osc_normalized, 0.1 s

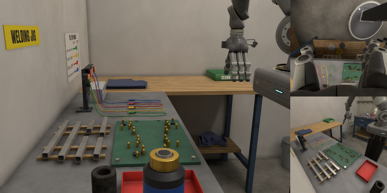R 69 -472 214, 0 0 -100, 0 100 0, 152, tips 0 -92 176, 30 90 178, 0 90 178, -30 90 178. Base. Camera 548 740 417, -5 -97 -25, -100 5 0

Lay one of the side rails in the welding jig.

[0.000, 0.000, -0.059, 0.000, 0.000, 0.000, -1.00, 0.000, 0.000, 0.000, 0.000, 0.000, 0.000, 0.000, 0.000, 0.000, 0.000, 0.000, 0.000, 0.000, 0.000, 0.000]
